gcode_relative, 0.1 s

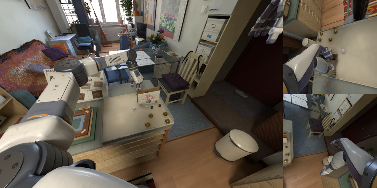R 591 -161 543, 0 0 -100, 100 0 0, 96, tips 15 -12 123, 21 106 124, 4 106 125, -13 107 122, -28 104 102. L 607 316 177, 10 28 -96, 30 91 30, 19, tips 15 -30 125, 23 -64 125, 7 -64 125, -10 -40 66, -22 -39 59. Base. Head 25 41. Camera 126 35 598, 68 32 -66, 42 -91 0

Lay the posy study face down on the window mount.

T2 G91 G1 X4.8 Y-20.7 Z1.4 A-1.0 B0.7 C-7.1 S19.4
